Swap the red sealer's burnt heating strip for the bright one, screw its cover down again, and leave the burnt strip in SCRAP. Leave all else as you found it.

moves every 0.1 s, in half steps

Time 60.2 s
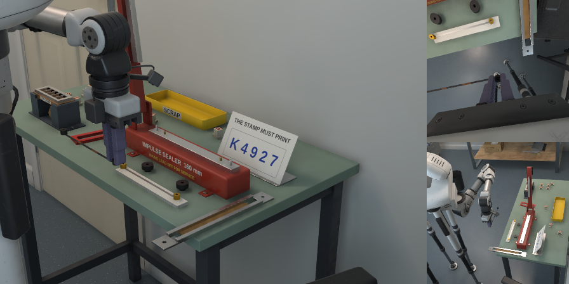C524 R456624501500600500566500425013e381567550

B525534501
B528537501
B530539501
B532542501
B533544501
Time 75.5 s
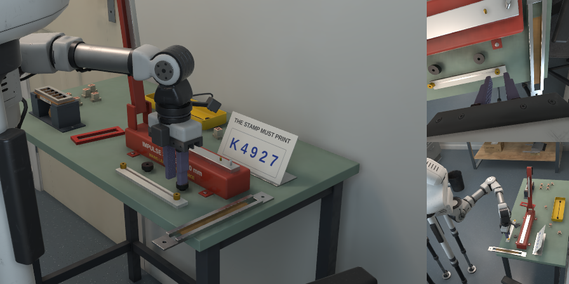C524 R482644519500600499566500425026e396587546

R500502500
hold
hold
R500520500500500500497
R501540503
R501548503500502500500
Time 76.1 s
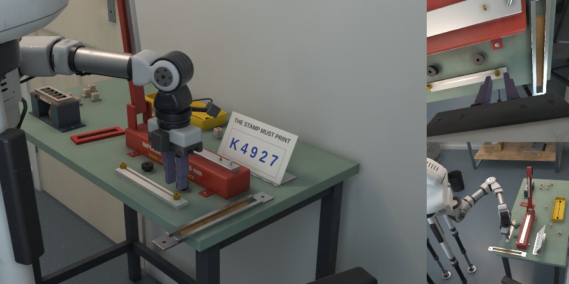C524 R482648519500600500567500425026e396589546

R500538500
R500520500
R500506500
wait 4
R500500500500500500485
hold
hold
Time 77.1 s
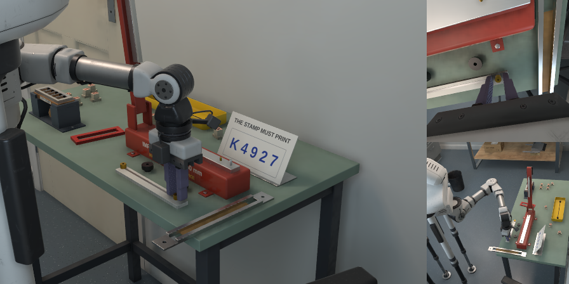C524 R482653519500600500566500425023e396591546

hold
hold
hold
hold
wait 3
R500458500
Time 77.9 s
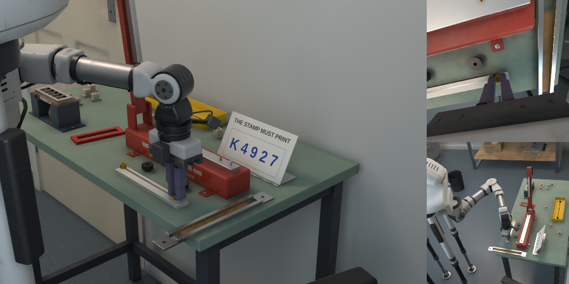C524 R482653519500600500566500425013e396591546

R500414500e499462494
R505388503e504452493
R515398510e515458495
R543428529
R571462549
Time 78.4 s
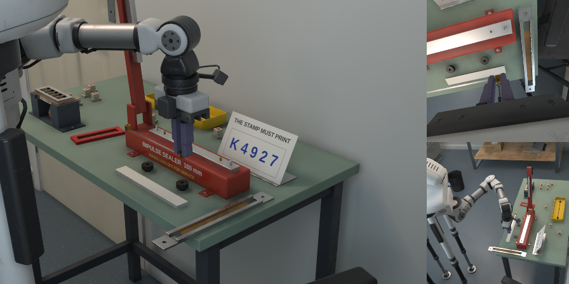C524 R487631523500600500566500425013e399581545

R587488561500498500500
R587502561
R568516550
R545528533
R523524517503500499500
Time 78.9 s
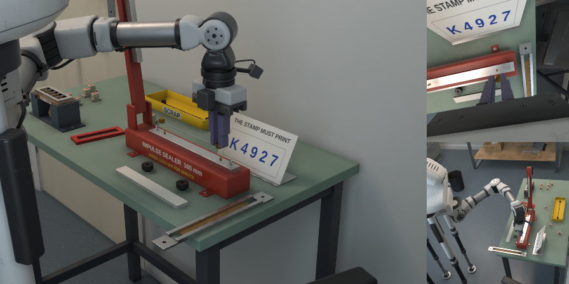C524 R504633535500600500567500425013e414582546

R507512507
hold
hold
hold
R500506500
R500512500498500499500
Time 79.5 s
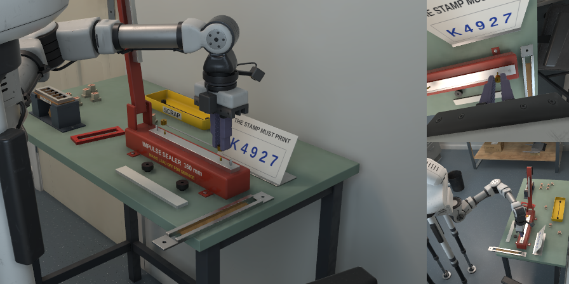C524 R504635536500600500567500425013e415583546

R500516500
R499514502
R499508502500502500500
hold
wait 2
R500504500
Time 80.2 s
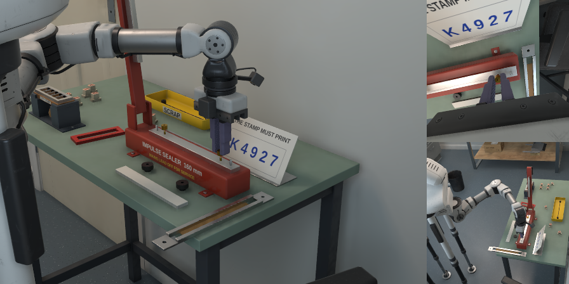C524 R504637536500600500566499425013e414584547

R500508500
R500512500
R500512500
R500512500
R500512500
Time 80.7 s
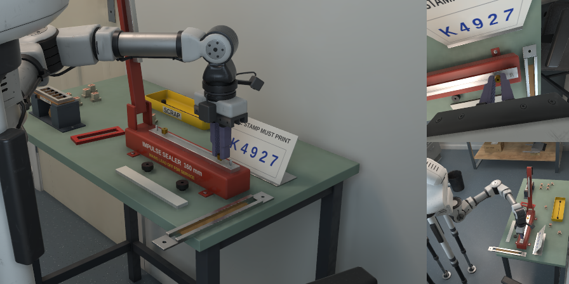C524 R504640536501600500566499425013e414586547

hold
hold
hold
R500502500500500500510
R500502500500500500509
hold
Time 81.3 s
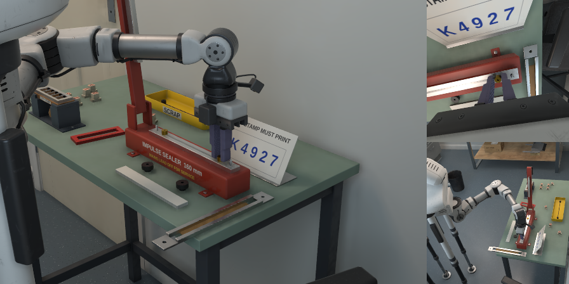C524 R504641536500600500566500425017e414586547

hold
hold
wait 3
R502462489500500500526
R505430477
R512436446
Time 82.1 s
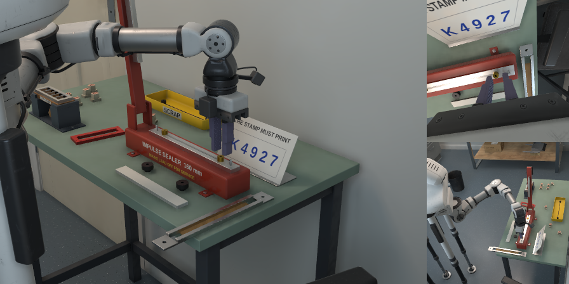C524 R505634534501600500566499425022e415582546

R518472419500498500500
R519496401e544492494
R518504403
R515530420499500502500
R511554445
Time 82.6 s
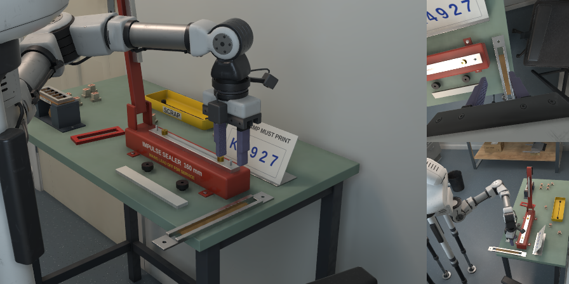C524 R509632512500600500567500425048e425580545

R505546473
R502518489
hold
hold
hold
hold
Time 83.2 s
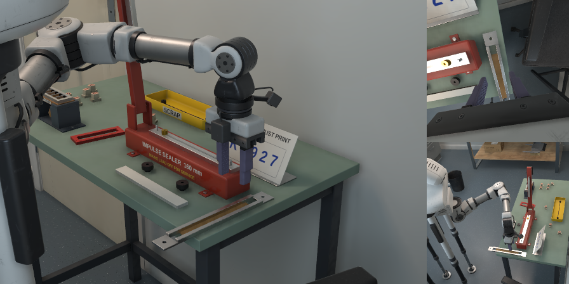C524 R510638509500600500567500425048e428582545

R501530503
R501558503
R501572503500502500500
R501564503
R499554502
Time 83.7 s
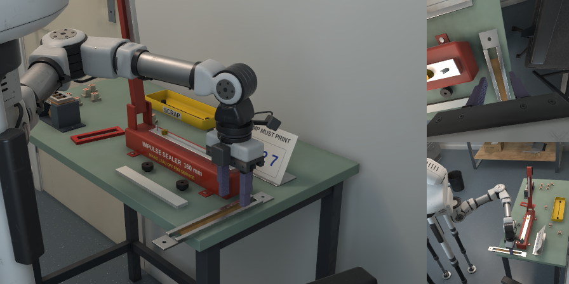C524 R510652509500600500566500425048e428587546

R500542500
R500522500
hold
R500500500
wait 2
R500500500500500500479
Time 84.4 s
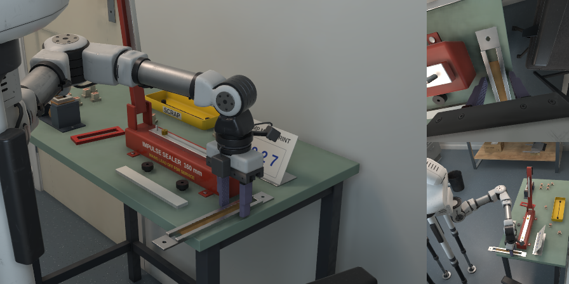C524 R510656509500600500566500425048e428590546

hold
hold
hold
hold
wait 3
R500454500
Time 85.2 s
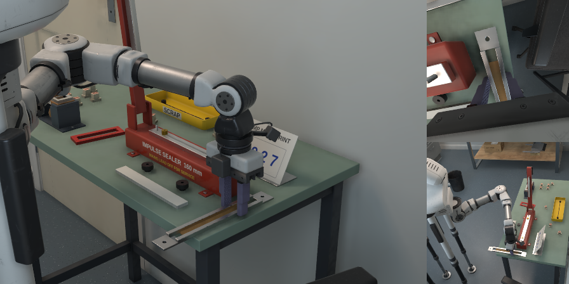C524 R510656509500600500566500425035e428590546

R499408502e496462495
R497382505
R494392510500504500500
R492424521502524501500
R488460530502544501500
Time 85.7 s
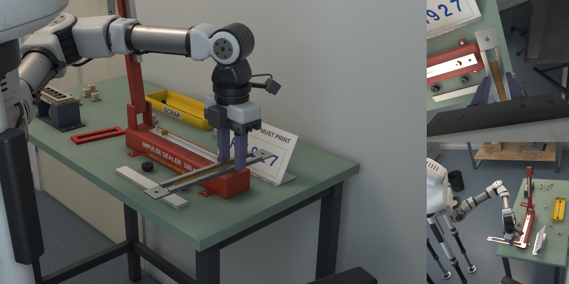C524 R509632512500600501558501418035e426580545

R486488538500558500500
R483498546500560500500
R482500548500560500500
R482500548500560500500
R482500548500560500500
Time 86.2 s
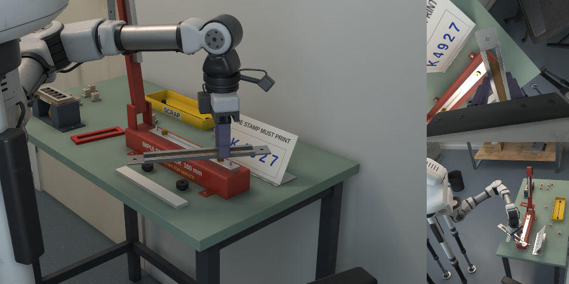C524 R504631524500600500509500400035e418584546

R482498548502560501500
R482498548502560501500
R482498548502560501500
R482500548500560500500
R482500548500560500500e474502500
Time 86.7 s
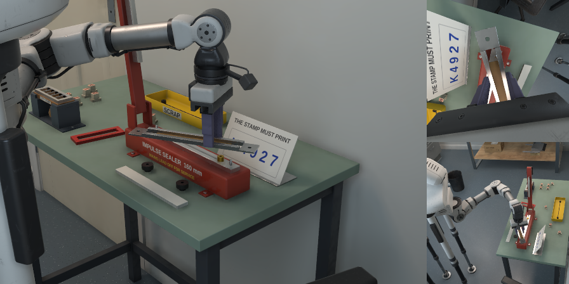C524 R500631534500600500462500407035e412587547

R483500546500560500500e473486497
R485502543503558499500e478488498
R488512535503544499500
R489524526502530501500
R493520515
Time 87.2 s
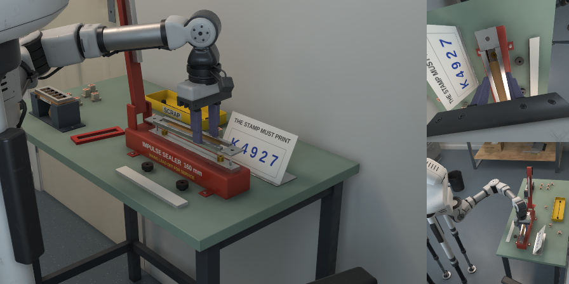C524 R496634544500600500426500432035e407588547

hold
R500498500500500500500
hold
hold
R501508498500502500500
R501516498500504500500
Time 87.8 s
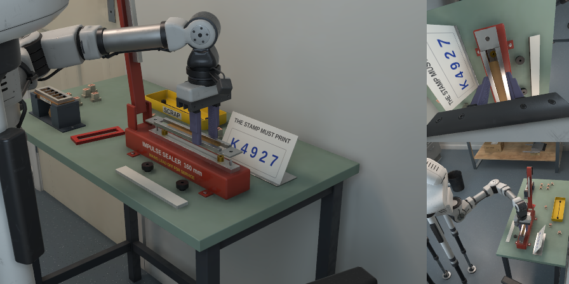C524 R496635545500600500426500433035e407589547

hold
R500504500
hold
hold
R500502500
R500506500
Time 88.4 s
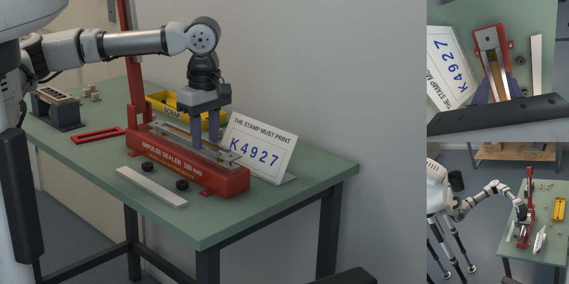C524 R496637545500600500425500434035e406590547

R500510500
R500510500
R500510500
R500510500
R500512500
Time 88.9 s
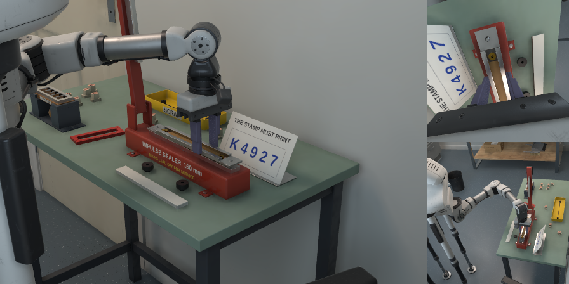C524 R496640544500600500425500434035e406591547

R500512500
R500508500
R500504500
hold
hold
R500500500500500500500
hold
hold
hold
R500500500500500500512
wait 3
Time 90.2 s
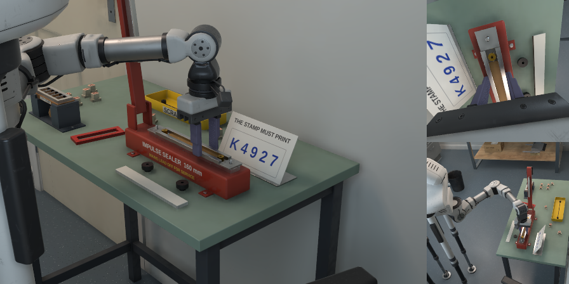C524 R496641545500600500425500434035e406591547

hold
hold
hold
hold
R496464495500496500491
R489432491500486500500
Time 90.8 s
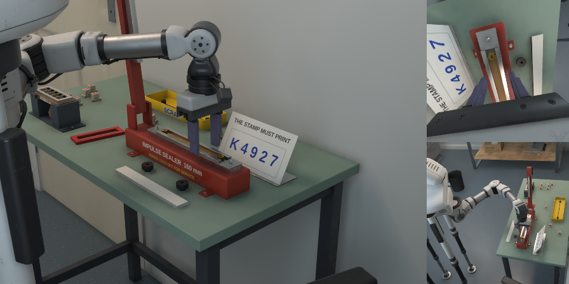C524 R496637544500600500426500433047e406590547

R485438486500456500500
R483470485500426500500
R480492483498408499500
R478498479498404499500
R476500478498404499500
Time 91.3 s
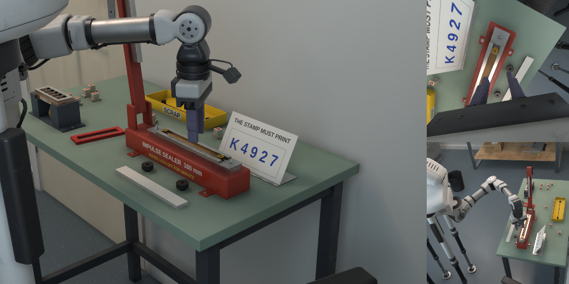C524 R491630540501600500476501403038e402582546

R476502478499404502500
R478504479497404501500
R481506481497404501500e481482493
R481512481498410499500e481488493
R481524481500420500500
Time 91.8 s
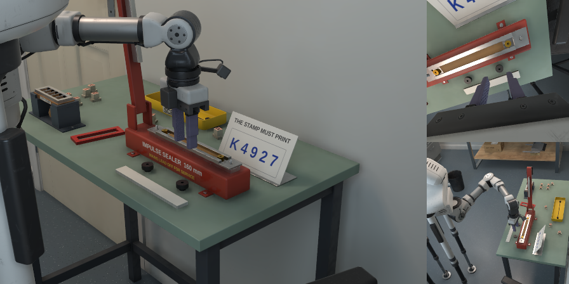C524 R486632535500600500555500417038e396577544

R485556486500448500500
R491582492
R496566495
R498528499
hold
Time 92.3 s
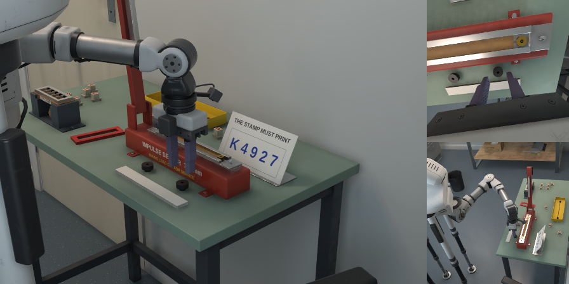C524 R484645533500600500573500431038e394581544

hold
hold
R500524500
R500546500499500502500
R500554500
R500542500
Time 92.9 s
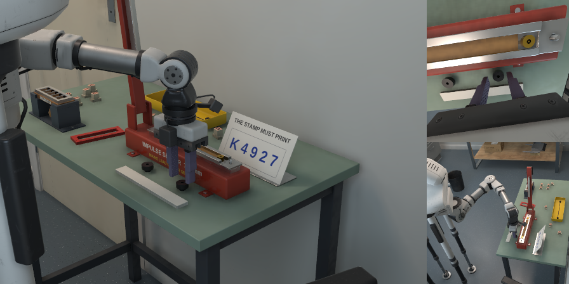C524 R484652533499600500573500431038e395584545

R501524498
hold
R500500500
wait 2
R500500500500500500483
hold
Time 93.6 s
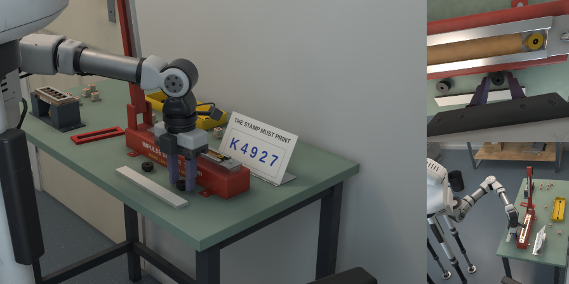C524 R484655533500600500573500431038e395585545

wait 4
R500500500500500500496
hold
hold
R500462500
R499424502
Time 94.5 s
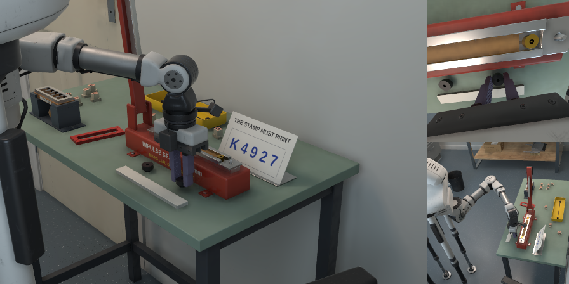C524 R484650533500600500573500431025e395584545

R499400502
R503404499500498500500e498462492
R521416497500488500500
R544432494500478500500
R569462491500466500500
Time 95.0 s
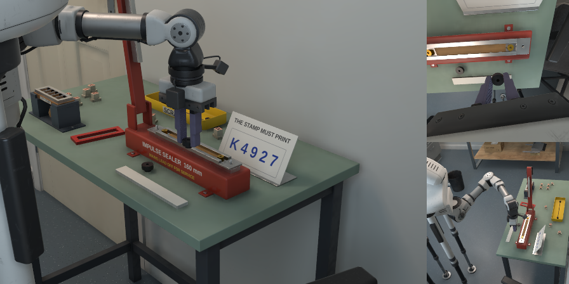C524 R488630532500600500578500437025e398574543

R587486489500456500500
R597502488498452499500
R592504489498454499500
R559502492501470498500
hold
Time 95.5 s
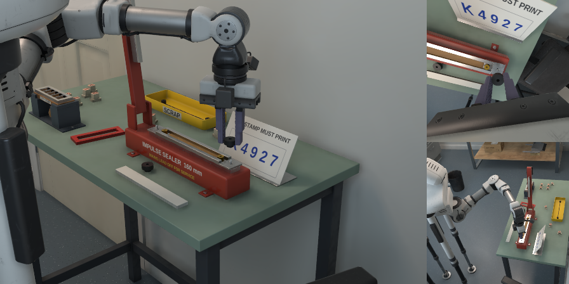C524 R509629530500600500595500469025e419570543

R502500501
hold
hold
hold
R498516499
R500532500
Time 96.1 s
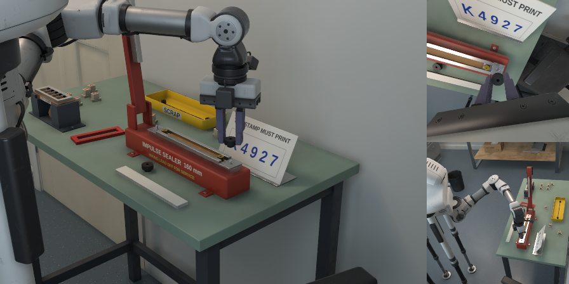C524 R509630530500600500595500469025e419570543

R500536500
R500526500
R500514500
R500506500
hold
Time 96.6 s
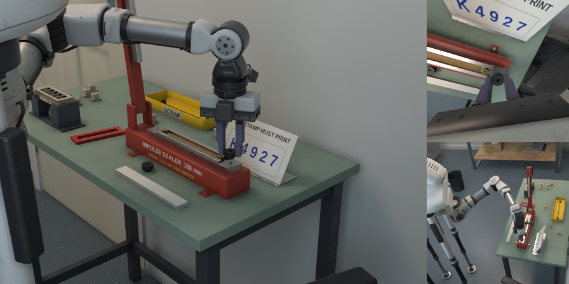C524 R509636530500600500595500469025e420573544

hold
R500502500500500500505
R500504500
R500508500
R500510500
R500510500
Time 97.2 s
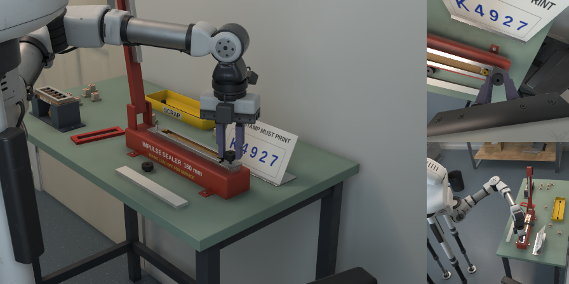C524 R509637530500600500595500469025e420573544

R500508500500506500500
R500504500500532500500
R498504499500564500500
R498504499500582500500
R498504499500586500500
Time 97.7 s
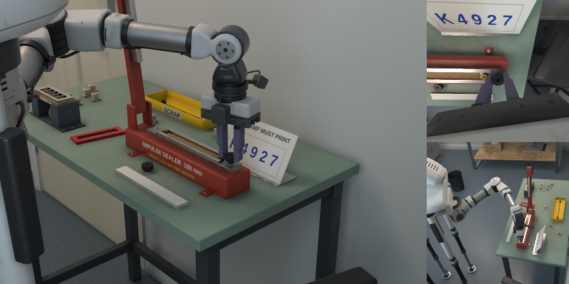C524 R509638530501600500578500438024e420576545

R498504499500588500500
R498504499500588500500
R497502501503588499500
R497502501503582499500
R497498501500554500500
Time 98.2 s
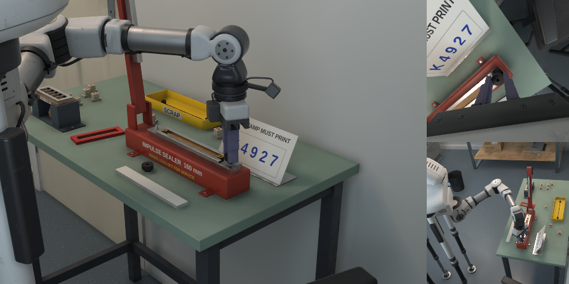C524 R509638530501600500516500401024e420580546

R497494501
R497492501
hold
hold
R500498500500500500500
hold
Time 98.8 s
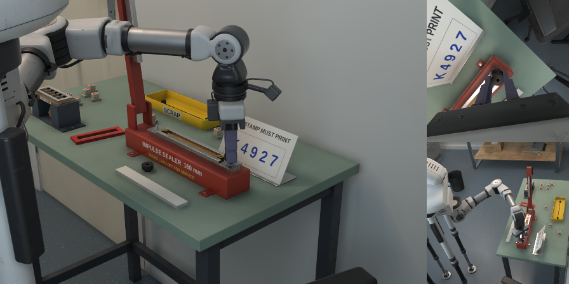C524 R509638530501600500506500400024e420581546

hold
hold
R500500500
hold
hold
hold
R500500500500500500512
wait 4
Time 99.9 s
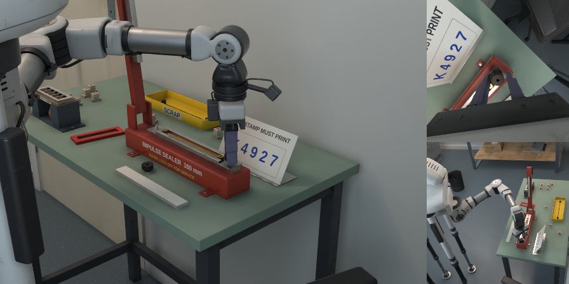C524 R509638530501600500506500400036e420581546

hold
R500498500
R499486502498500503500
R498478503495500508500
R497482505489500517500
R496494507483500523500
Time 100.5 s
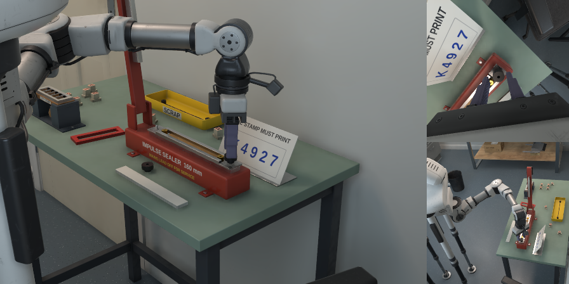C524 R509635530497600497506498400036e422579545

R496502510481498526500
R496504510483498523500
R497508505489500514500
R496510502
R488510500
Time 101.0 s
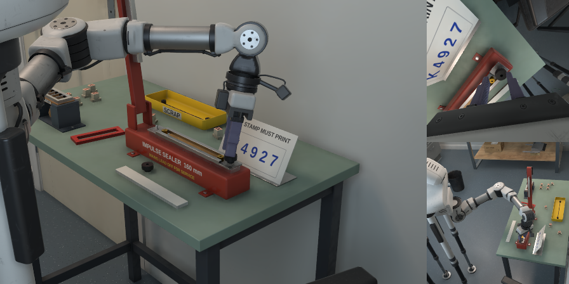C524 R508636532480597484508485401036e429582545

R480506502
R478508510502500501500
R482508517
R489508517
hold
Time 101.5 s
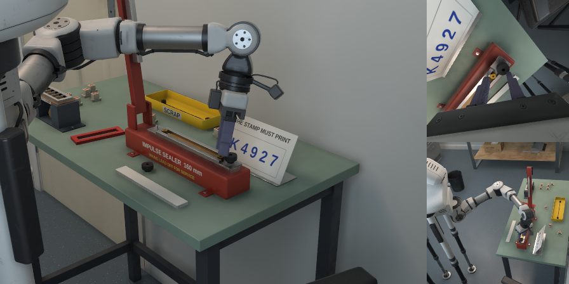C524 R504636534481597484508485401037e426582545

hold
hold
hold
hold
hold
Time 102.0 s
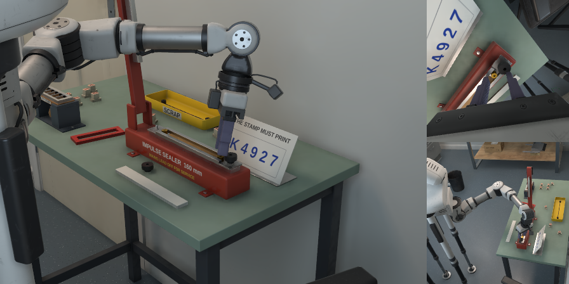C524 R504636534480597484508485401037e426582545

hold
hold
R502506508
R507508516
R515510517
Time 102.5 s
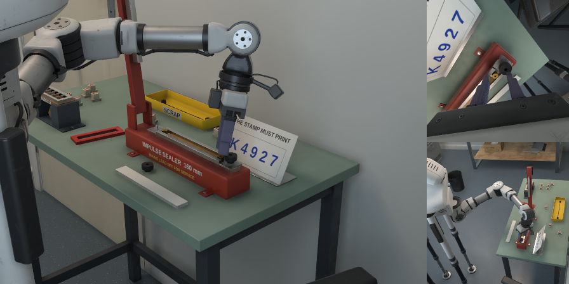C524 R505636535480597484508485401037e426582545

R520510513
R523510500
R519510488
R511512479
R499512476
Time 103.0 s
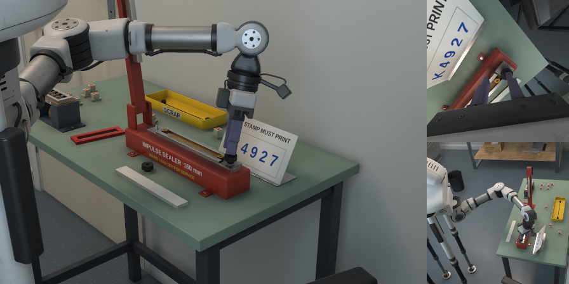C524 R508636535480597484508485401036e430582545

R488510481
R478510491
R476510501
R479512515
R489512521
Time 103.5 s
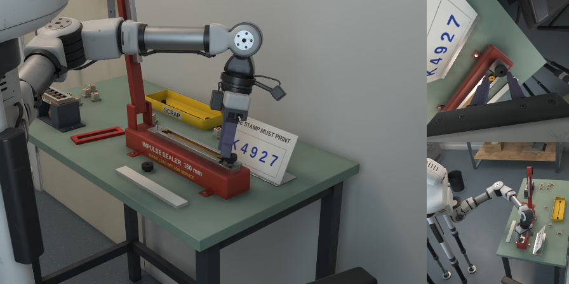C524 R505636533481597484508485401037e426582545

R500510526
R512512522
R521512515
R522512502
R520510491
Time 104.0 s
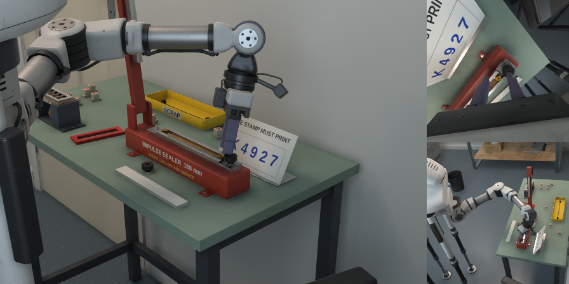C524 R507636536480597483508485401037e429582545

R512510481
R500510477
R488512481
R479512489
R476510501
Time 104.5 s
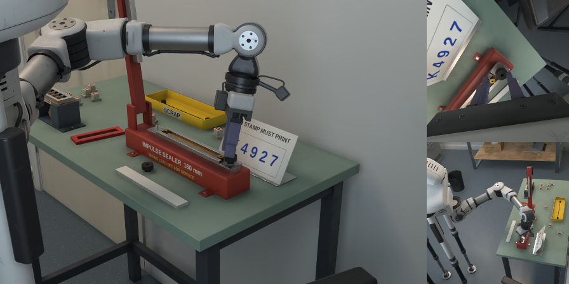C524 R507636532481597484508486401036e428582545

R480510513
R488510523
R500512526
R512512522
R522512514
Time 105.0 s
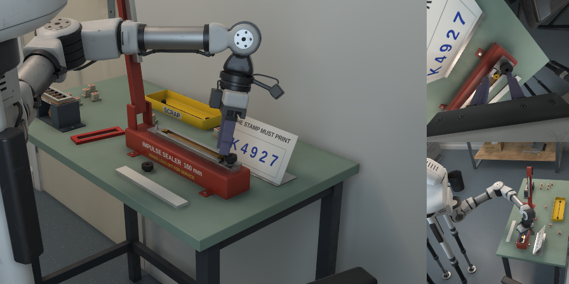C524 R505636536480597483508485402037e427582545

R522512502
R520512491
R512512481
R500510477
R488512481
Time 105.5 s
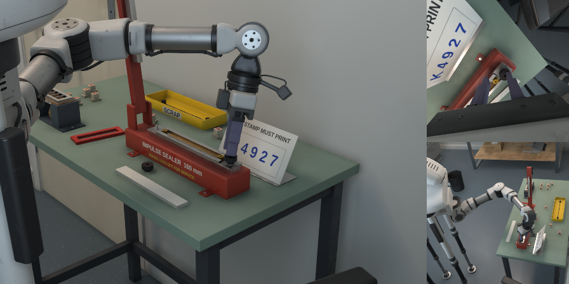C524 R508636534480597484508485401036e430582545

R479510489
R477510502
R480510513
R489510521
R500512526
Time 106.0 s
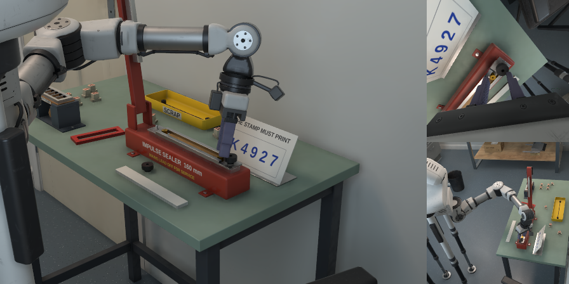C524 R505637534481597484508485401037e426582545

R512512522
R521512515
R522512502
R520512491
R512512481
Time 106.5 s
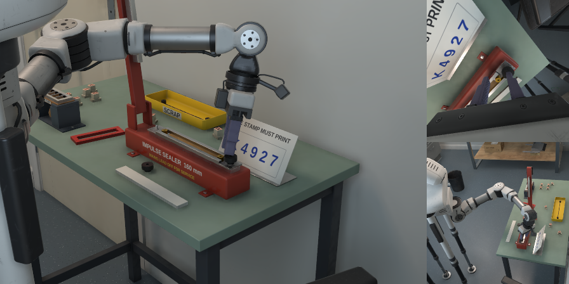C524 R508637536480597484508485401036e430582545

R500510477
R488510481
R479512489
R477510502
R480512513
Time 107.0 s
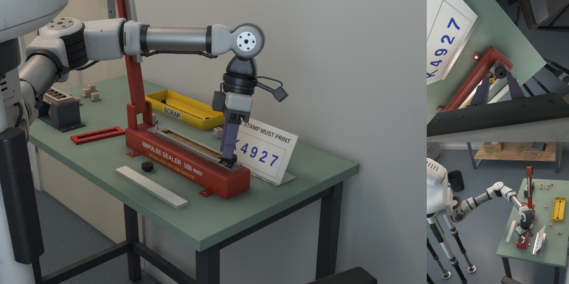C524 R506637532481597484508485401037e427582545

R485510517
hold
R495510508
hold
R497510505
